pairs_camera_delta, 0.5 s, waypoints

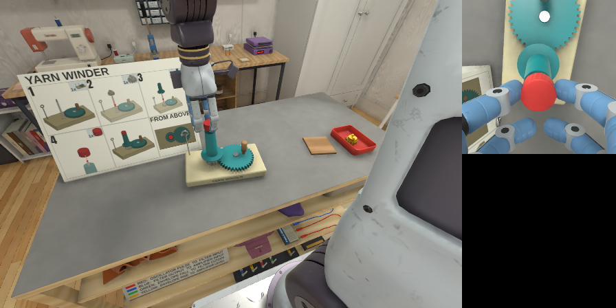R -71 -77 477, 0 72 69, 33 65 -68, 24, tips 19 -20 147, 18 20 147, -18 12 144, -18 -10 144. Camera 451, 0 -72 -69

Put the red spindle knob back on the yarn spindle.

position x=+0 y=+5 z=+5 grip=-15 thumb thumb_x=+0 thumb_y=+8 thumb_z=-3 index index_x=-1 index_y=-9 index_z=-3 middle middle_x=+0 middle_y=+0 middle_z=+0 ring ring_x=+0 ring_y=+0 ring_z=+0
